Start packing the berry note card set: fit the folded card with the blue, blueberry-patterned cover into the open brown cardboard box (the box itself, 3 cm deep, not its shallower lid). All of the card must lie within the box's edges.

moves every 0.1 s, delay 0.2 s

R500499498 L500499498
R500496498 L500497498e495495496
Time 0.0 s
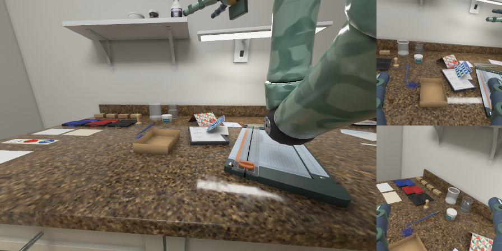C515 R506455338433507574570473566083t500451596i500549597e548513310 L452472287530507595595492471083t500550596i500451597e425525223

R500490498e502491499 L500490498e487483490
R501482498e503483498 L500482498e484472487
R501475498e503476499 L501475498e484466488
R500471498e503472501 L501472498e486464491
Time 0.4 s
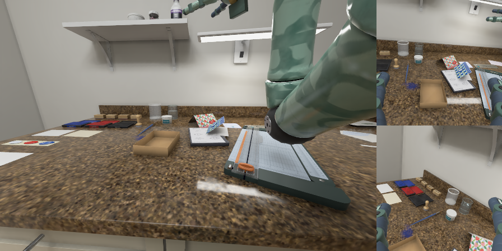C515 R506452338433507574570473566083t500451596i500549597e549510310 L452469287530507595595492471083t500550596i500451597e421520220

R500473498e502474501 L500473499e489466493
R500477498e501478499 L499477499e493471493
R500478499e501480498 L500479498e494473492
R500482499e500483496 L500482498e495475490
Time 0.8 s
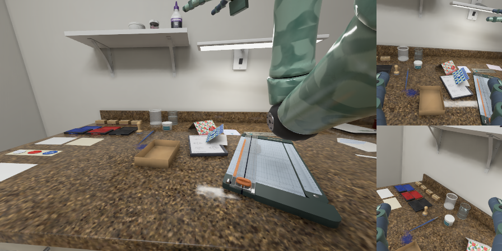C515 R504451334433507574570473566083t500451596i500549597e548509307 L449468284530507595595492471083t500550596i500451597e414515214

R500489498e499490494 L500489499e497481489
R499496498e499497496 Le498491493
hold
R500499499
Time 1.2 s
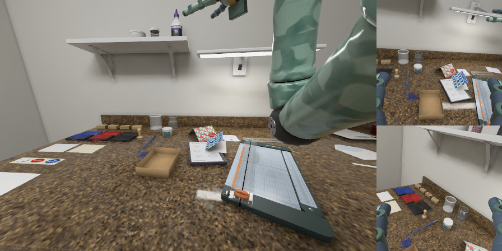C515 R508453335433507574570473566083t500450596i500549597e552511304 L453470284531508595595492470083t500550596i500451597e416514211

hold
hold
R504504501t500508500i500488500
R508512505499501501500t500512500
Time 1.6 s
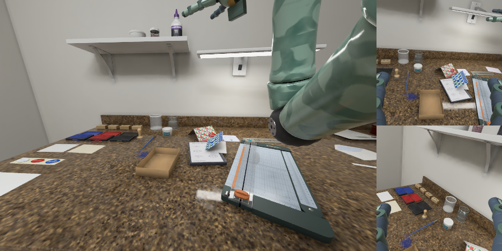C515 R508453335433507574570473566083t500450596i500549597e552511305 L453470285531508595595492470083t500550596i500451597e416514211

R513522510494502502500t500511499i500490499
R517528513490504503500t500508499i500490499
R518530514486505505500t500507500i500489500
R517528513484506506500t500506500i500488500
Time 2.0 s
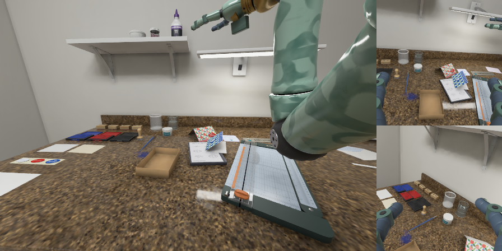C515 R513462339436511576573480565060t500464596i500535597e551519299 L453470285531507595595492470083t500550596i500451597e416514211

R516526512483506506500t500505500i500493500
R516525512483506506500t500506500i500495500
R516525513483506507500t500507500i500496500
R516526513483506507500t500502501i500498500
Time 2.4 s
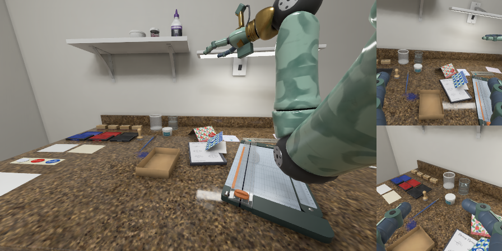C515 R520474345440524577579503561042t500471596i500524597e550524294 L453470285531507595595492470083t500550596i500451597e416514211

R516526512483506506500t500509498i500482495
R516525512483507506500t500504500i500499500
R516525512483507506500t500512497i500487496
R516525513483506506500t500499501i500507502
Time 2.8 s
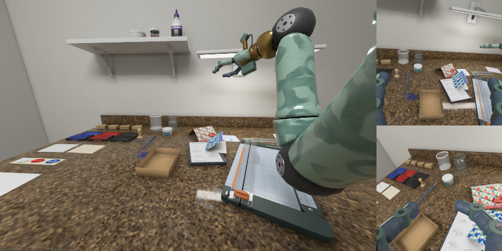C515 R527486351444538574583525549024t500479596i500514595e550526291 L453470285531507595595492470083t500550596i500451597e416514211

R516526513483506506500
R516525513483506506500
R515525512483506506500t500498500
R515525512483506506500
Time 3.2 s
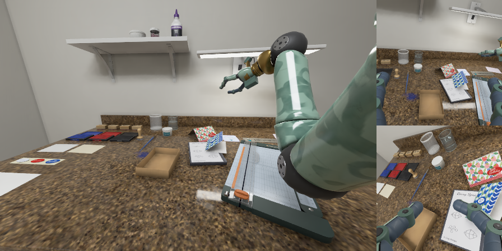C515 R534498357447551567584544533030t500479597i500520597e550526291 L453470285531507595595492470083t500550596i500451597e416514211

R515526513484506506500
R515526513484507506500
R513527513483507506500
R512528512483506506500
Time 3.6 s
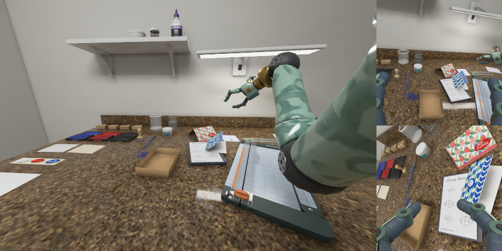C515 R541510363447562558581557512032t500478596i500521597e551525292 L453470285531507595595492470083t500550596i500451597e416514211

R511529512483506506500
R509531513484506506500
R505535514487505505500
R501537514490504504500
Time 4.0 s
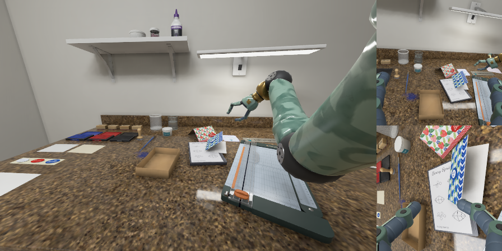C515 R545523369446570546575565490032t500478596i500521597e552522296 L453470285531507595595492470083t500550596i500451597e415514211

R499530510
R497519506
R497509502
R499502499500500500500
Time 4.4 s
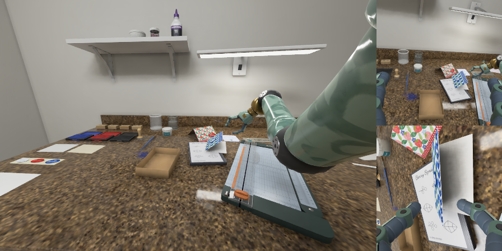C515 R545536374445572542572567481032t500478596i500521597e551520297 L453470285531507595595492470083t500550596i500451597e415514211

hold
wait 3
R500498498
R500497497
hold
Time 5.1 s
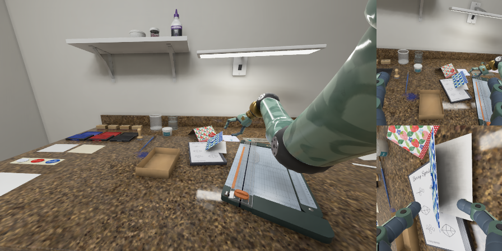C515 R545537374445572541572566481032t500478596i500521597e550520297 L453470285531507595595492470083t500550596i500451597e415514211

hold
hold
R495505505
R490511511
R486515514
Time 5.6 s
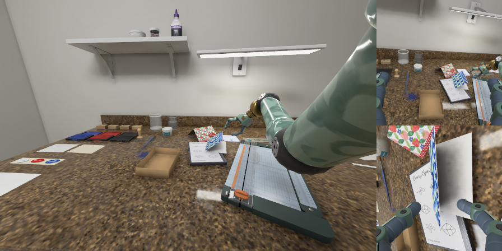C515 R545537374445572542572567481032t500478596i500521597e550520298 L453470285531507595595492470083t500550596i500451597e415514211

R485516514
R485515511
R488512508
R493506504
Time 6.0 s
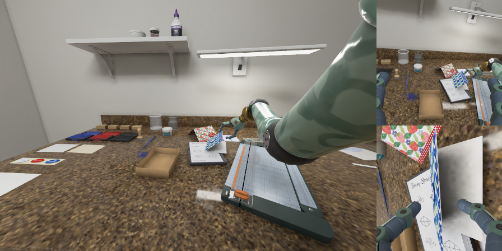C515 R539544381444572541572567481032t500478596i500521597e546517302 L453470285531508595595492470083t500550596i500451597e415514211

R497501500
hold
Rt500505500i500494500
hold
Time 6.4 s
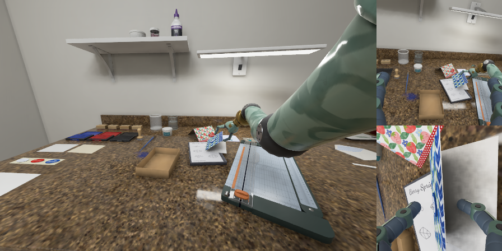C515 R536546382444572541572566481032t500478596i500521597e545516303 L453470284531507595595492470083t500550596i500451597e416514211

Rt500505500i500494500
Rt500505500i500494500
Rt500505500i500494500
Rt500505500i500494500
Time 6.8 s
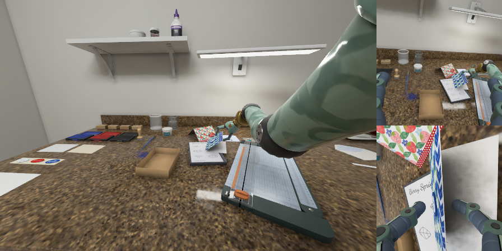C515 R536546382444572541572567481020t500484596i500515597e545516303 L453470285531507595595492470083t500550596i500451597e415514211

Rt500505500i500494500
Rt500505500i500494500
Rt500505500i500494499
Rt500505500i500494499
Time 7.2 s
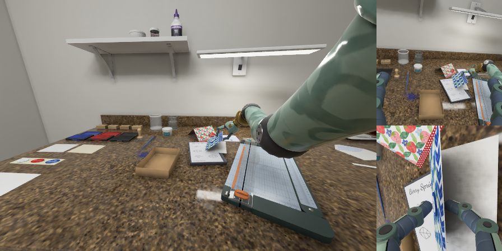C515 R536546382444572541572567481007t500490596i500508597e545516303 L453470285531507595595492470083t500550596i500451597e416514211

Rt500505500
Rt500502499i500498499
Rt500505497i500490495
Rt500510494i500483490
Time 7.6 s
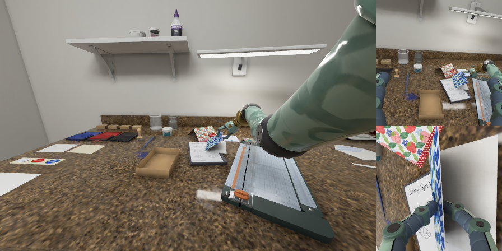C515 R536546382444572541572567481000t500495597i500504597e545516303 L453470285531507595595492470083t500550596i500451597e416514211

Rt500512493i500481488
R500497498t500512493
R500492497
R498485495
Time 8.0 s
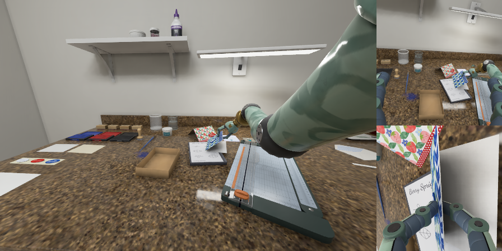C515 R536546382444572541572567481000t500496596i500502596e545516303 L453470285531507595595492470083t500550596i500451597e416514211

R494474491
R489465487500499501500
R479465481
R469470477500498501500
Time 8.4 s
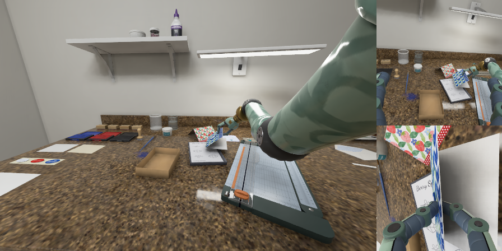C515 R535538380444572542572567481000t500496595i500502596e545518301 L453470285531507595595492470083t500550596i500451597e415514211

R461480475501498501500
R458489475501498502500
R456495475500498502500
R455497476500498502500
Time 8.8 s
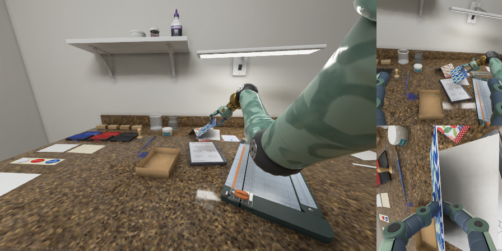C515 R521528371442571541572568483000t500496595i500502596e537525296 L453470285531507595595492470083t500550596i500451597e416514211

R454500476500498502500
R454502477500498501500e480511485
R455505477501498501500
R456508478501498502500
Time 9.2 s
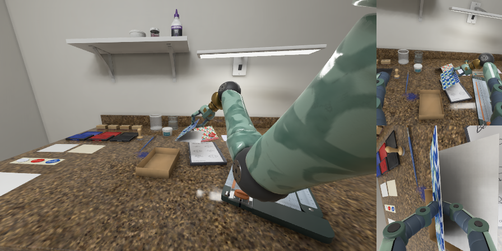C515 R501528362439569539570570485000t500496595i500502596e528530290 L453470285531507595595492470083t500550596i500451597e416515211

R460513480500498502500
R467518483
R478518488500499500500
R488514492
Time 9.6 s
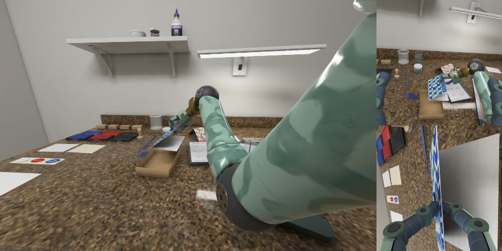C515 R483532353437568537569571487000t500496595i500502596e520534282 L453470284531507595595492470083t500550596i500451597e416514211

R496507496i500481488
hold
hold
hold
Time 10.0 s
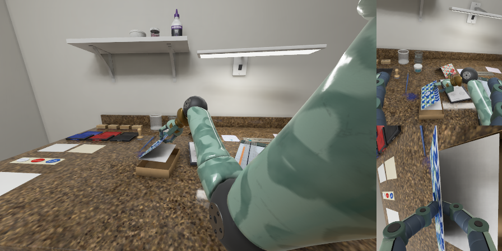C515 R478537351437568537569571488000t500496595i500502596e519535279 L453470285531507595595492470083t500550596i500451597e416514211

hold
R501500500
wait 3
R501505499499500497500
R500513499498501493500
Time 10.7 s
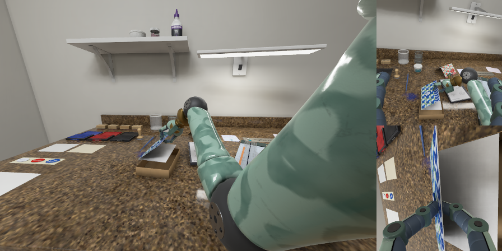C515 R478537351437568537569571488000t500496595i500502596e519535279 L453470285531507595595492470083t500550596i500451597e416514211

R499518499498501493500
R500520499499500495500
R502518499499500497500
R503513499
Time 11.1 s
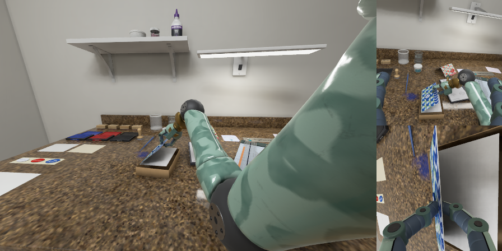C515 R478543351443574536575565486000t500496595i500502596e519535279 L453470285531507595595492470083t500550596i500451597e416514211

hold
R501501499
R501500499
hold
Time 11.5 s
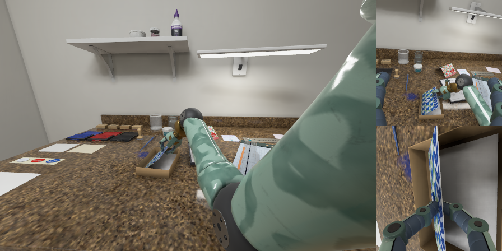C515 R479548351444575535576563485000t500496595i500502596e520536278 L453470284531507595595492470083t500550596i500451597e416514211

hold
hold
Rt500506497i500490494
Rt500501500i500499500
Rt500498500i500502500
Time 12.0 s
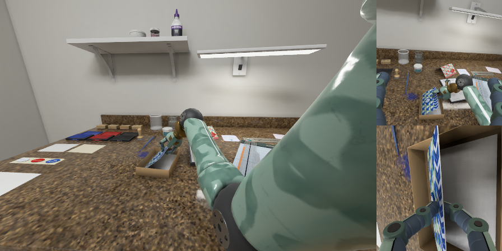C515 R479548351444575535576563485000t500496596i500502596e520536278 L453470285531507595595492470083t500550596i500451597e416514211

Rt500496500i500504500
Rt500493500i500507500
Ri500507500
Rt500497500
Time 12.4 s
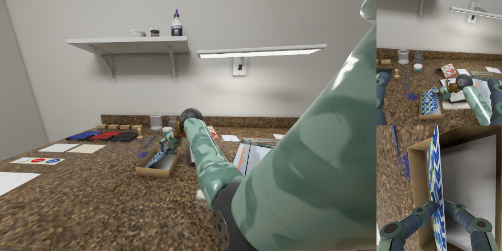C515 R479548351444575535576563485002t500492596i500505597e520536278 L453470285531507595595492470083t500550596i500451597e416514211

hold
R503496498
R508492495
R512488493
